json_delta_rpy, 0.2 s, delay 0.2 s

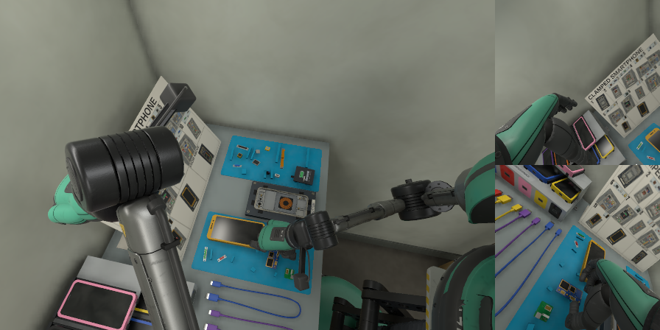R 387 -87 880, -14 -3 -99, 99 5 -14, 24, tips 17 19 106, 16 74 107, 7 43 74, -10 40 66, -21 39 60. L 603 40 1253, 0 0 -100, -100 0 0, 96, tips 15 12 123, 21 -106 124, 4 -106 125, -13 -107 122, -28 -104 102. Base. Camera 377 127 1617, 20 -51 -84, -94 -35 -1

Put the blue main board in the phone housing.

{}
